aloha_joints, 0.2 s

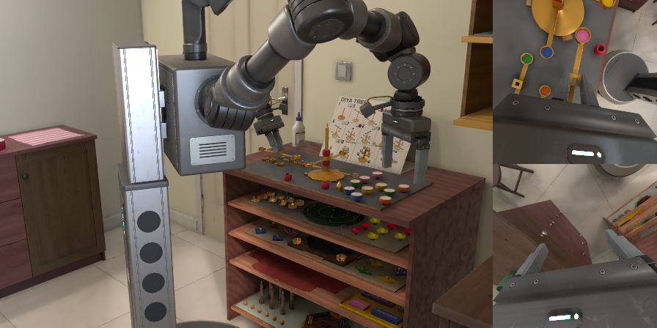R joints -12 127 11 118 -67 29 132, 381 -494 271, 0 0 -100, 0 100 0, 110. L joints 98 78 -111 125 -50 3 -107, 426 358 95, 24 -44 -87, -88 -48 0, 21. Torso joints 632. Base. Camera -263 -1435 619, 29 91 -29, 95 -30 -2
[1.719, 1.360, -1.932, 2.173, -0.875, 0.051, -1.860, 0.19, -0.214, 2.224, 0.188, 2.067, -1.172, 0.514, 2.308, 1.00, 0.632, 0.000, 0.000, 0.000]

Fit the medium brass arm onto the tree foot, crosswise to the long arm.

[1.816, 1.245, -1.898, 2.161, -0.935, 0.099, -1.722, 0.13, -0.209, 2.224, 0.187, 2.066, -1.175, 0.517, 2.306, 1.00, 0.631, 0.000, 0.000, 0.000]
